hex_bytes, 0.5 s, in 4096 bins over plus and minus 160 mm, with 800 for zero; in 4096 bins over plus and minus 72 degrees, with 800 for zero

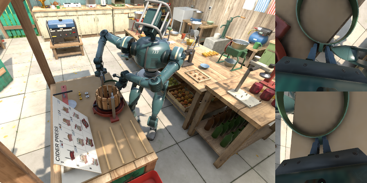R -296 820 1127, 16 98 -12, -60 -1 -80, 12. L -131 820 1005, -29 93 21, 60 1 80, 28. Base. Camera 846, 3 64 77, 100 -5 0

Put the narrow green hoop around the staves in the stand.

800800800800800800FEC800800800800800800FFF800800800
